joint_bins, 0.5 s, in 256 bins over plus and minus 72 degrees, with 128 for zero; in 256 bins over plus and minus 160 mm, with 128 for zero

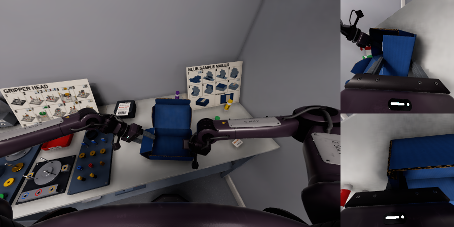R joints 80 39 -109 120 -64 -46 167, 426 -114 21, 46 1 -89, 2 100 2, 9. L joints 74 67 -97 111 -39 23 134, 418 117 85, -1 -75 -66, 1 66 -75, 76. Torso joints 767. Base. Head 0 49. Camera 131 2 625, 66 0 -75, 0 -100 0

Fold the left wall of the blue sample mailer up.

128 128 128 128 128 128 128 0 135 120 128 132 112 111 136 154 128 128 128 128 128 128
